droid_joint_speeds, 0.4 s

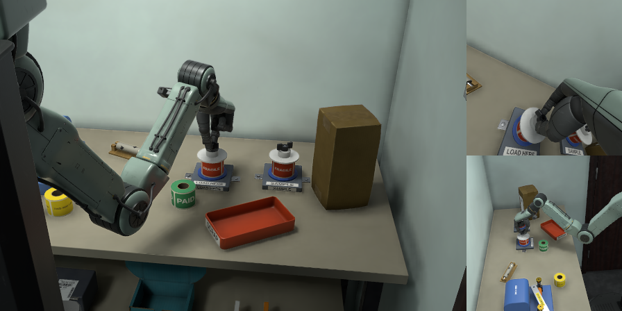R joints 31 28 101 4 -92 -6, 643 -292 1010, 0 0 -100, 92 -40 0, 6, tips 20 39 148, 21 74 150, 8 55 75, -13 51 68. Torso joints 683. Base. Camera -583 -326 1668, 87 -2 -50, -1 -100 1

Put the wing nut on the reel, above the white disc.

[0.00, 0.00, 0.03, 0.00, -0.02, 0.00, 0.82, -0.001, -0.027, 0.000, -0.004, 0.033, -0.002, 0.000, 0.000, 0.008, 0.000, -0.004, 0.015, 0.000, 0.000, 0.000, 0.000]
